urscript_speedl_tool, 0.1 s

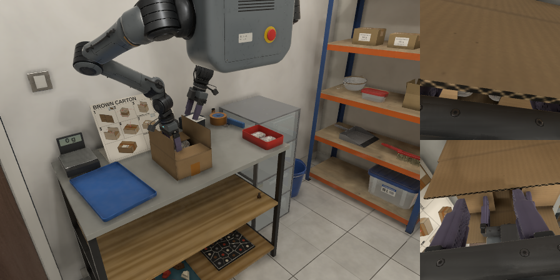R -105 492 1276, -33 93 -15, 59 8 -80, 57. L -193 602 1187, 11 99 8, -59 0 81, 94. Base. Camera 714, -2 44 90, 100 3 0

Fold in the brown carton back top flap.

speedl(in_tool([0.117, -0.097, 0.049, -0.15, -0.13, 0.08]), a=5) # right
rq_move(101) # right
speedl(in_tool([0.000, 0.000, 0.000, 0.00, 0.00, 0.00]), a=5) # left
rq_move(0) # left
set_base([0.000, 0.000, 0.00])
